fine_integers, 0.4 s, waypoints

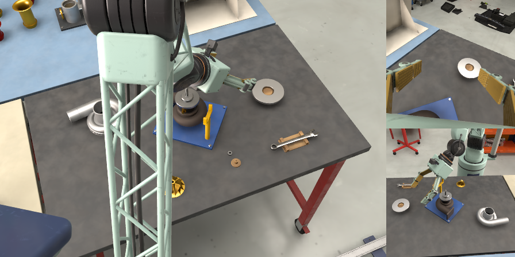R 615 -467 169, 38 -66 -65, -89 -46 -6, 151. Base. Camera -174 -40 1123, 54 -20 -82, -37 -93 -2
61497,-46728,16911,21510,-13558,10418,15091,0,0,0

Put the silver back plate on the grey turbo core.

57150,-56060,7822,21374,-14396,8749,14799,-1,0,1
